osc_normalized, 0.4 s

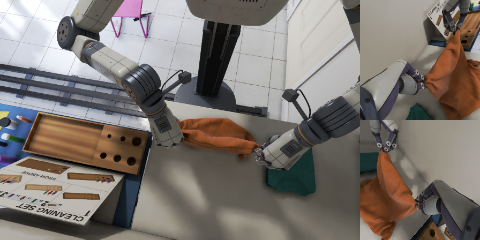R 455 -86 264, -9 15 -98, 85 52 0, 0, tips 14 41 124, 22 51 126, 3 51 126, -13 47 122, -28 49 109. L 457 165 264, -10 -14 -98, -85 53 0, 0, tips 15 -38 125, 22 -52 126, 6 -52 126, -13 -47 121, -28 -49 109. Base. Camera 600 -40 893, -29 -8 -95, -19 98 -2

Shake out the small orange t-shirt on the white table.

[0.220, 0.005, -0.207, -0.063, -0.034, -0.120, 1.00, 0.000, 0.000, 0.000, 0.000, 0.000, 0.000, 0.000, 0.000, 0.000, 0.000, 0.000, 0.000, 0.000, 0.000, 0.000, 0.223, -0.004, -0.208, 0.068, -0.044, 0.127, 1.00, 0.000, 0.000, 0.000, 0.000, 0.000, 0.000, 0.000, 0.000, 0.000, 0.000, 0.000, 0.000, 0.000, 0.000, 0.000, 0.000, 0.000, 0.000]
